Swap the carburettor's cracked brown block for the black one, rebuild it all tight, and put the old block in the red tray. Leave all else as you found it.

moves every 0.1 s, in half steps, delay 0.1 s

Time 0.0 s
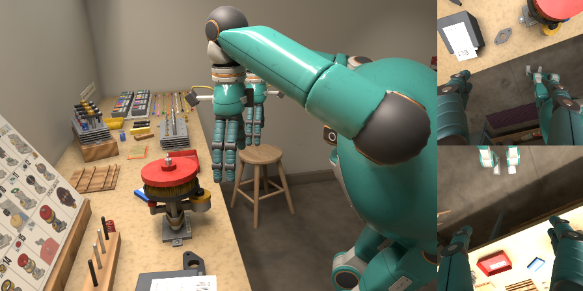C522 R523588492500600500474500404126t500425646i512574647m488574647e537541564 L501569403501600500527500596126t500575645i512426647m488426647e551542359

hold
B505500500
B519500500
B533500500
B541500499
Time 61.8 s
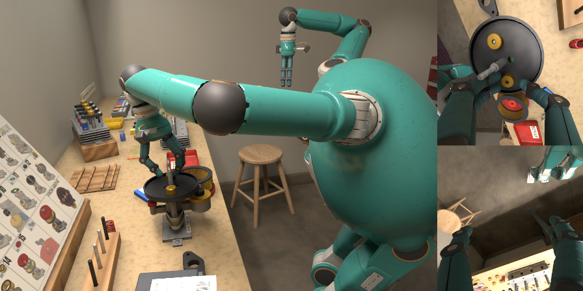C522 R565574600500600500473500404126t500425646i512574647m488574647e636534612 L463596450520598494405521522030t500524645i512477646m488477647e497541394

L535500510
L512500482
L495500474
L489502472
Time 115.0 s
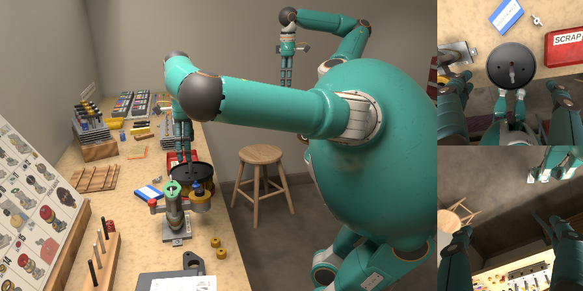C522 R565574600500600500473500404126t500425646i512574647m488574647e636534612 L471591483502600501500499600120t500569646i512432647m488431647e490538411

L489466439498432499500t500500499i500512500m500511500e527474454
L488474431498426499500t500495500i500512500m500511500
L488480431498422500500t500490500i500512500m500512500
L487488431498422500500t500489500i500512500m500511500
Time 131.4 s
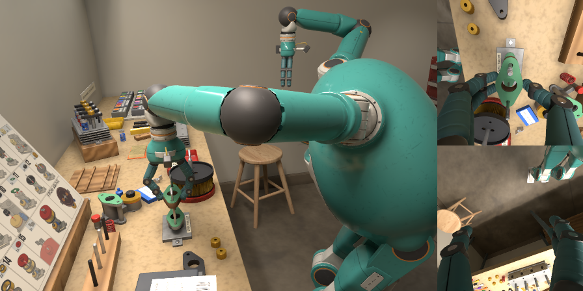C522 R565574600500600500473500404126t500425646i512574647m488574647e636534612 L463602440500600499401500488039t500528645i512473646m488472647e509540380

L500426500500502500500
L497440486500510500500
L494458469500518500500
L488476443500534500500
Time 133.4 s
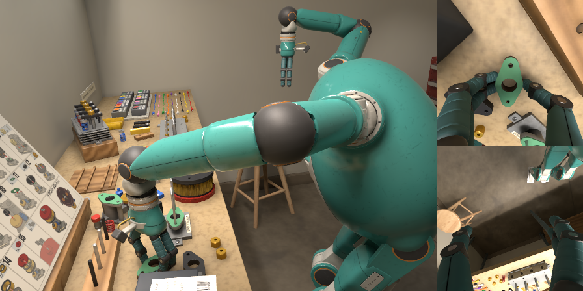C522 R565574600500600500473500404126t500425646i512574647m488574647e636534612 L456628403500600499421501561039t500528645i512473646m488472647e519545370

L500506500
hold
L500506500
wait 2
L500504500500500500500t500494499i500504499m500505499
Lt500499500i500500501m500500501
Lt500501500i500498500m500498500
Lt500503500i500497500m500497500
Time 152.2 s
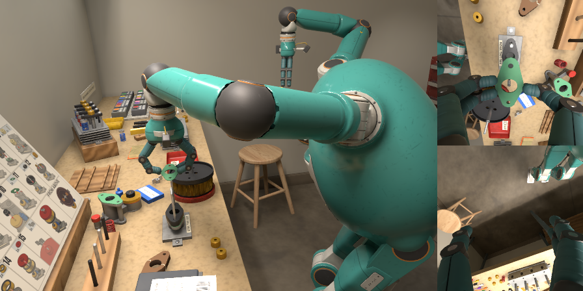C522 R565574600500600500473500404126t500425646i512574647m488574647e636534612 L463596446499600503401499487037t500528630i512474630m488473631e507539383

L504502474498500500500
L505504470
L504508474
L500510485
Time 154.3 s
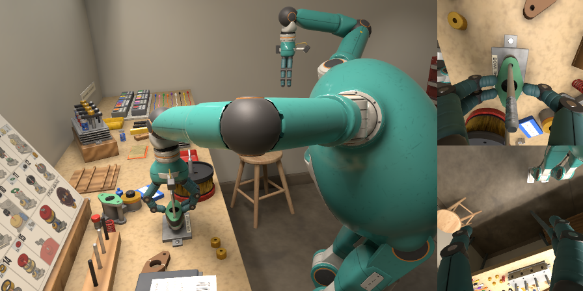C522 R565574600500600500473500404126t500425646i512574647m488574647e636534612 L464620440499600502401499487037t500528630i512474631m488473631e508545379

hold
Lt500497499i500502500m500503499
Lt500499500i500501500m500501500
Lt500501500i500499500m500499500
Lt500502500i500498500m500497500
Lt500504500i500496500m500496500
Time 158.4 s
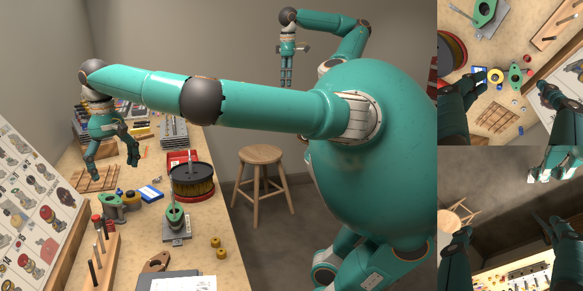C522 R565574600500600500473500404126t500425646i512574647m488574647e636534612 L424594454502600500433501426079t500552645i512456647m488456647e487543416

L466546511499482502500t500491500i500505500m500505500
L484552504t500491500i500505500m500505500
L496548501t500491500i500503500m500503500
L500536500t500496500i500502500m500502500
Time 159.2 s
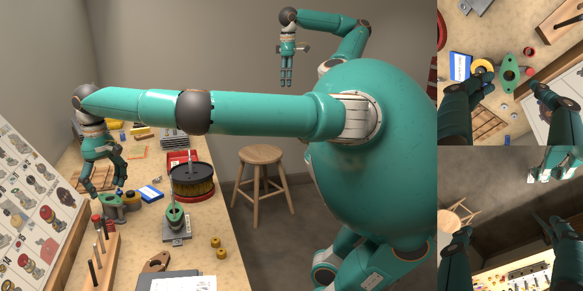C522 R565574600500600500473500404126t500425646i512574647m488574647e636534612 L419607455501600499439500421057t500540645i512466647m488466647e485549420

Lt500499500i500499500m500499500
L500508500t500498500
L500524500
L500540500
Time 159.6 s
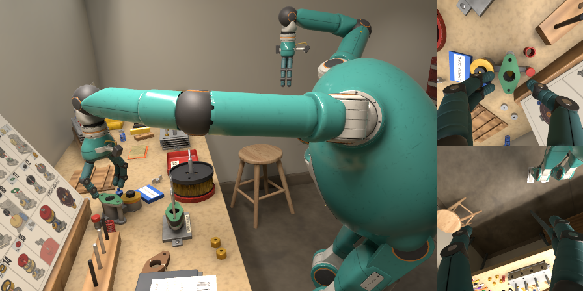C522 R565574600500600500473500404126t500425646i512574647m488574647e636534612 L419609455501600499439500421054t500537645i512465647m488465647e485550419

L500546500
L500540500
L500526500
L500516500
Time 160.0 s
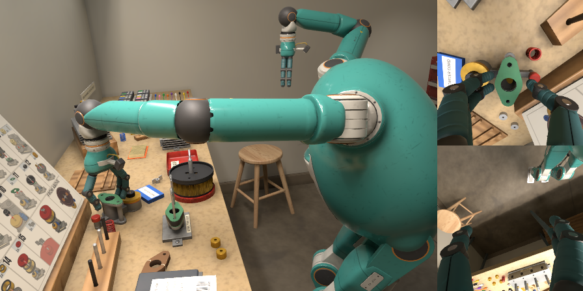C522 R565574600500600500473500404126t500425646i512574647m488574647e636534612 L419617455501600499439500421054t500536645i512465647m488465647e484554419

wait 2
L500500500
hold
Lt500493500i500507500m500507500
Lt500488500i500512500m500512500
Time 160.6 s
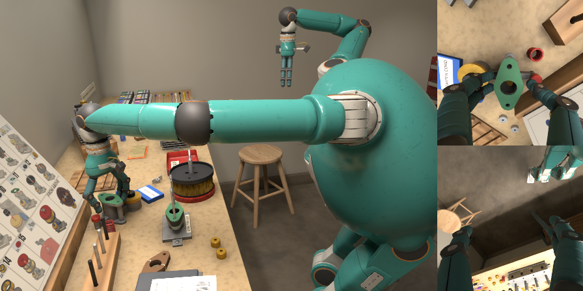C522 R565574600500600500473500404126t500425646i512574647m488574647e636534612 L419618455501600499439500421052t500535645i512466647m488466647e484555419

Lt500488500i500512500m500512500
Lt500497499i500503499m500503499
Lt500490497i500508498m500508498
Lt500479491i500516494m500517494
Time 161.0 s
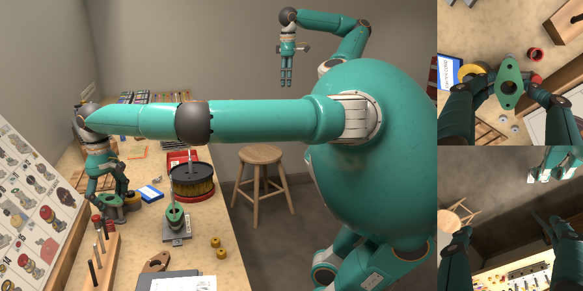C522 R565574600500600500473500404126t500425646i512574647m488574647e636534612 L419619455501600499439500421035t500527645i512474646m488474646e484555419

Lt500470487i500523492m500524492
Lt500473488i500522492m500523492
L500494500t500472488i500523492m500524492
L500488500
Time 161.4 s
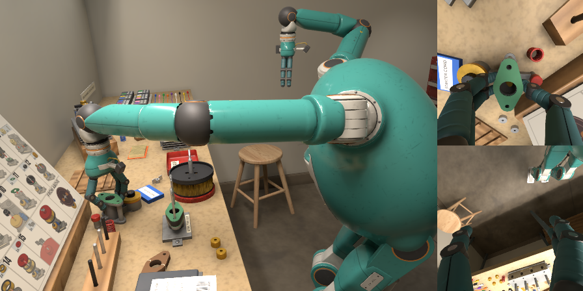C522 R565574600500600500473500404126t500425646i512574647m488574647e636534612 L419619455501600499439500421030t500523644i512476646m488476646e484555419

L500480500i500523492
L500476500502500500500m500524491
L500476502503500497500
L500478500503500497500
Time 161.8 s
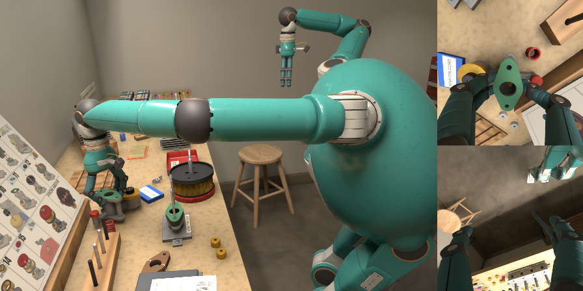C522 R565574600500600500473500404126t500425646i512574647m488574647e636534612 L419615455501600500439501421030t500523644i512476646m488476646e484553419

L500484500t500474489
L502490500
hold
hold
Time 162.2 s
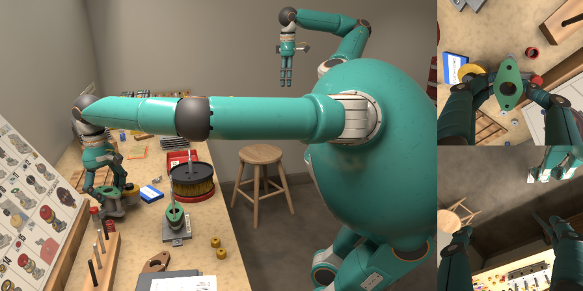C522 R565574600500600500473500404126t500425646i512574647m488574647e636534612 L419613455502600501439502421030t500523644i512476646m488476646e484552419

hold
L500482500
L500464500
L500446500502500500500
L502436500
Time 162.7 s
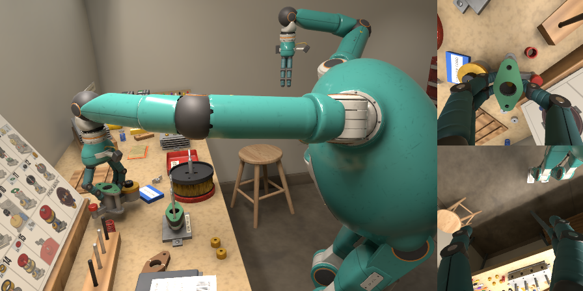C522 R565574600500600500473500404126t500425646i512574647m488574647e636534612 L419608455502600501439502421030t500523644i512476646m488476646e485550420

L502426501
L502426501
L508432500501504498500e509464510
L519442495500510498500
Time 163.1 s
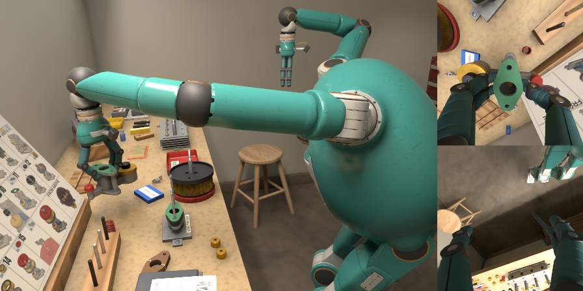C522 R565574600500600500473500404126t500425646i512574647m488574647e636534612 L419593455502600501439502421030t500523644i512476646m488476646e486543422

L539448490500520500500
L557450488502530501500
L568460485502536500500
L575466485501538498500
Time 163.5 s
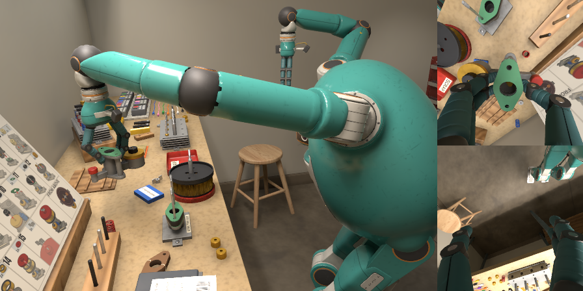C522 R565574600500600500473500404126t500425646i512574647m488574647e636535612 L429583453502600501426502433030t500523644i512476646m488476646e491537410

L575472485501538498500
L575478485502538500500
L575484485502538500500
L574490483501538498500
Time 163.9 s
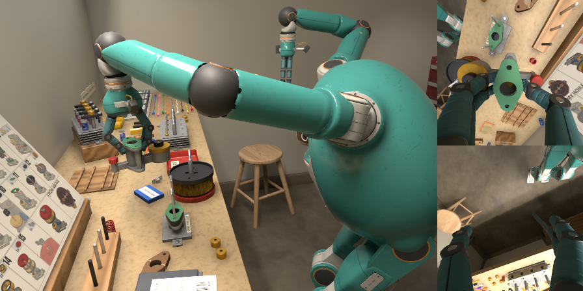C522 R565574600500600500473500404126t500425646i512574647m488574647e636535612 L445578450502600501410502457030t500523644i512476646m488476646e498535397

L566498485501536498500
L557504489500532498500
L546512492500524498500
L533516494501516498500t500475489i500522492
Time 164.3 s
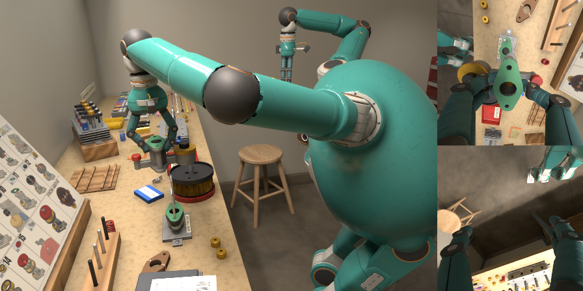C522 R565574600500600500473500404126t500425646i512574647m488574647e636535612 L459578447503600500402503482030t500523644i512476646m488476646e503535388

L517516496501508498500e513498484
L506512499
L502504500500502500500
L500502500
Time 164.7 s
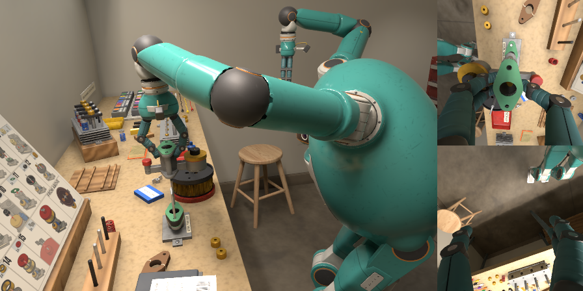C522 R565574600500600500473500404126t500425646i512574647m488574647e636534612 L462582446503600501401504487030t500523644i512476646m488476646e505535386

hold
hold
L501498489
L504498476
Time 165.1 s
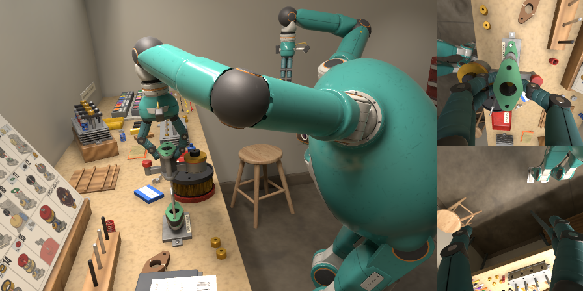C522 R565574600500600500473500404126t500425646i512574647m488574647e636534612 L462582446503600501401503488030t500523644i512476646m488476646e505535386

L505502470
L503506472
L502508485
L501510496
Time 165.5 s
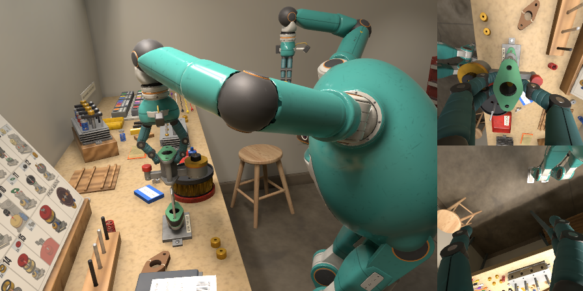C522 R565574600500600500473500404126t500425646i512574647m488574647e636534612 L463583440503600501401503487030t500523644i512476646m488476646e508536382

L500510500
L500508500
L500504500
hold
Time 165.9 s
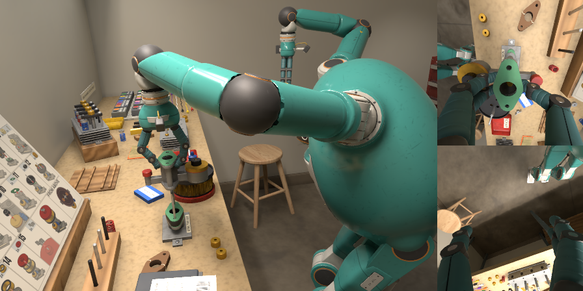C522 R565574600500600500473500404126t500425646i512574647m488574647e636534612 L463586440503600501401503488030t500523644i512476646m488476646e508537382

hold
hold
L500514500
L500534500
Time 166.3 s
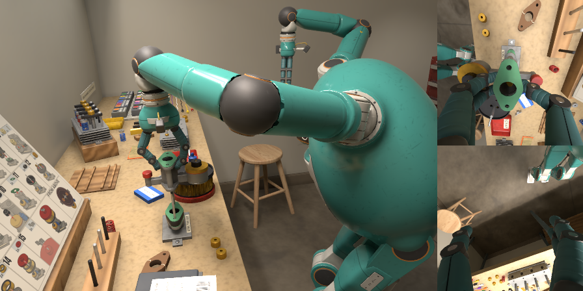C522 R565574600500600500473500404126t500425646i512574647m488574647e636534612 L463587440503600501401503488030t500523644i512476646m488476646e508537382

L500550498
L500554498
L500544500500498500500
L500532500
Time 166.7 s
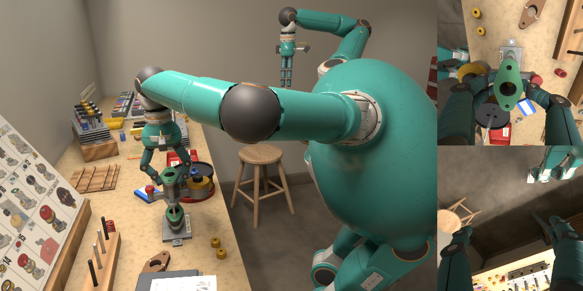C522 R565574600500600500473500404126t500425646i512574647m488574647e636534612 L463599440503600501401503487030t500523644i512476646m488476646e508541381

L500528500
L500526500
L500520498
L500514500
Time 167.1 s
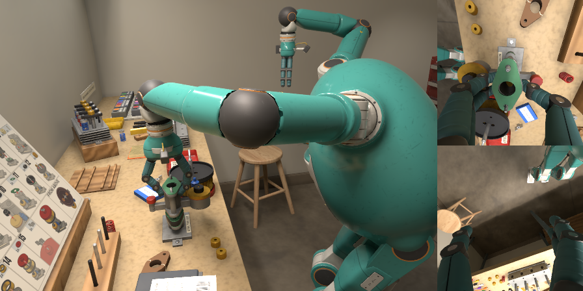C522 R565574600500600500473500404126t500425646i512574647m488574647e636534612 L463605440503600501401503487030t500523644i512476646m488476646e508542380

L500508500
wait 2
L500500500t500487496i500512497m500513496
Lt500499500i500501500m500501500
Lt500501500i500499500m500499500
Lt500502500i500497500m500497500
Lt500503500i500497500m500497500
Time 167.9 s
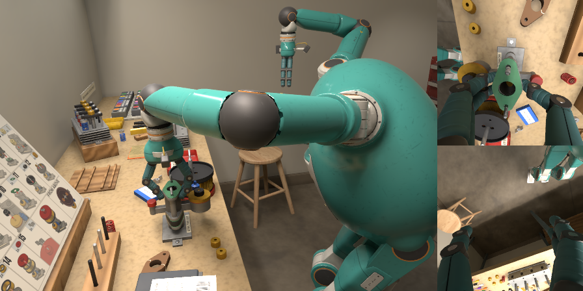C522 R565574600500600500473500404126t500425646i512574647m488574647e636534612 L463606440503600501401503487034t500525644i512474646m488473647e508543380

Lt500509500i500492500m500492500
Lt500509501i500491500m500491500
Lt500508501i500493500m500494500
Li500497500
